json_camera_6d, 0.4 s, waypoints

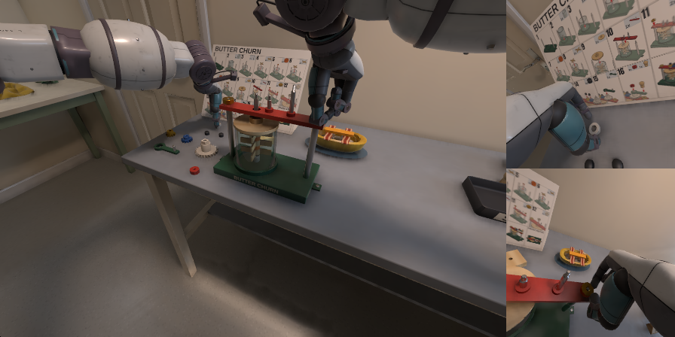R 152 -98 435, 0 79 62, 80 -37 48, 0, tips 18 45 132, 27 74 135, 9 55 78. L -142 -198 806, -1 79 61, 6 61 -79, 23, tips 22 -28 153, 22 -88 155, 9 -54 93. Base. Camera 372, 0 -79 -61
{"right": {"position": [0.152, -0.098, 0.435], "rotation": [-0.602, -0.492, 0.628, 0.798, -0.369, 0.476], "gripper": 0.000, "thumb": [0.018, 0.045, 0.132], "index": [0.027, 0.074, 0.135], "middle": [0.009, 0.055, 0.078]}, "left": {"position": [-0.142, -0.198, 0.806], "rotation": [0.998, -0.033, 0.052, 0.061, 0.608, -0.791], "gripper": 0.023, "thumb": [0.022, -0.028, 0.153], "index": [0.022, -0.088, 0.155], "middle": [0.009, -0.054, 0.093]}, "base": [0.000, 0.000, 0.000]}

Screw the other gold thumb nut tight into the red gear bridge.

{"right": {"position": [0.147, -0.099, 0.436], "rotation": [-0.615, -0.479, 0.626, 0.789, -0.377, 0.486], "gripper": 0.018, "thumb": [0.024, 0.029, 0.133], "index": [0.026, 0.085, 0.134], "middle": [0.009, 0.054, 0.086]}, "left": {"position": [-0.142, -0.185, 0.816], "rotation": [0.998, -0.035, 0.050, 0.061, 0.609, -0.791], "gripper": 0.024, "thumb": [0.022, -0.028, 0.153], "index": [0.022, -0.089, 0.155], "middle": [0.009, -0.054, 0.093]}, "base": [0.000, 0.000, 0.000]}
